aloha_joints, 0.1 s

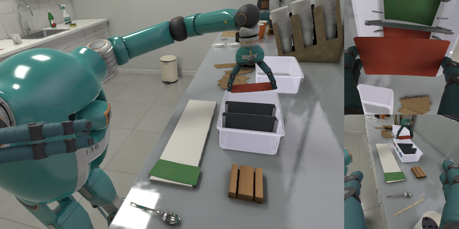R joints 26 59 57 130 127 -87 66, 308 -273 294, 41 87 -29, 91 -34 26, 126, tips 0 -75 146, 12 74 147, -12 74 147. L joints 104 68 -66 77 -87 94 -145, 602 302 128, 13 0 -99, -99 -3 -13, 126, tips 0 74 145, 12 -76 146, -12 -74 147. Torso joints 438. Base. Camera 575 -499 482, -28 81 -51, 96 29 -8
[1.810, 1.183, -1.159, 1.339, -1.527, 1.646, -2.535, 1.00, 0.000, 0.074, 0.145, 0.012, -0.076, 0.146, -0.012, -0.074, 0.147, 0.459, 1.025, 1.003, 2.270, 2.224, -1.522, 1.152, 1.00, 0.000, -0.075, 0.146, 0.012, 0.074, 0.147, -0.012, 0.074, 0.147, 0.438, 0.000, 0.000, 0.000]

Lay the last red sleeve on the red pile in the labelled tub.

[1.805, 1.183, -1.160, 1.343, -1.530, 1.639, -2.541, 0.93, 0.000, 0.066, 0.148, 0.012, -0.069, 0.148, -0.012, -0.067, 0.149, 0.459, 1.024, 1.003, 2.270, 2.224, -1.522, 1.152, 1.00, 0.000, -0.075, 0.146, 0.012, 0.074, 0.147, -0.012, 0.074, 0.147, 0.438, 0.000, 0.000, 0.000]
